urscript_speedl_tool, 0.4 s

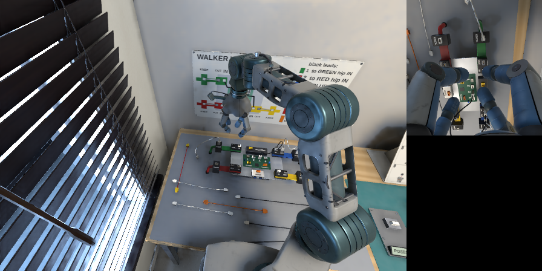R 123 558 547, 1 100 0, 84 0 54, 26, tips 0 -25 157, 30 0 158, 0 20 158, -49 0 158. Base. Camera 806, 0 75 66, 100 0 0

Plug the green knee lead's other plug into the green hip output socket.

speedl(in_tool([0.114, -0.157, 0.054, 0.00, 0.01, 0.83]), a=5)
rq_move(214)
set_thumb([0.000, 0.000, 0.000])
set_index([0.000, 0.000, 0.000])
set_middle([0.000, 0.000, 0.000])
set_ring([0.000, 0.000, 0.000])
set_base([0.000, 0.000, 0.000])
